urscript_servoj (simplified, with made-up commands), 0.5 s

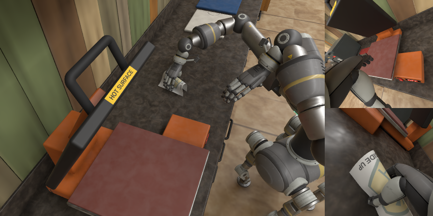R joints 79 103 -47 104 119 -48 -37, 604 -468 14, 0 0 -100, 85 53 0, 47, tips 13 16 106, 17 73 108, 4 80 106, -10 83 102, -24 83 88. L joints 161 12 -64 102 88 -115 88, 573 -53 312, 0 0 -100, -100 0 0, 81, tips 13 31 89, 18 -110 89, 3 -111 91, -11 -111 87, -25 -104 71. Torso joints 80. Camera 1052 384 892, -27 -61 -74, -92 40 1
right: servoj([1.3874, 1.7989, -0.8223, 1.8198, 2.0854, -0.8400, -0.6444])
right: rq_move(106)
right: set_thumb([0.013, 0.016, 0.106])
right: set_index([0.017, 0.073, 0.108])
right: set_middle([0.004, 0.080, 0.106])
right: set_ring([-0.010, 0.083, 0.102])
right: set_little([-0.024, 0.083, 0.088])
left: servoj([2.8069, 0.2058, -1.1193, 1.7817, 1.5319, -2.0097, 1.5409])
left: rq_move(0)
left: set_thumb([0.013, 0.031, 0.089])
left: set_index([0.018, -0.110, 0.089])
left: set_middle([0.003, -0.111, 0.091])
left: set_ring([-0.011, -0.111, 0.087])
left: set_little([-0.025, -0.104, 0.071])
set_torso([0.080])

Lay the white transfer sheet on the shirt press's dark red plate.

right: servoj([1.3875, 1.7990, -0.8284, 1.8208, 2.0879, -0.8352, -0.6489])
right: rq_move(214)
right: set_thumb([0.014, 0.028, 0.102])
right: set_index([0.017, 0.054, 0.104])
right: set_middle([0.004, 0.059, 0.104])
right: set_ring([-0.010, 0.065, 0.102])
right: set_little([-0.023, 0.067, 0.092])
left: servoj([2.8079, 0.2053, -1.1190, 1.7807, 1.5318, -2.0101, 1.5404])
left: set_index([0.018, -0.110, 0.090])
left: set_middle([0.003, -0.111, 0.090])
left: set_little([-0.026, -0.105, 0.070])
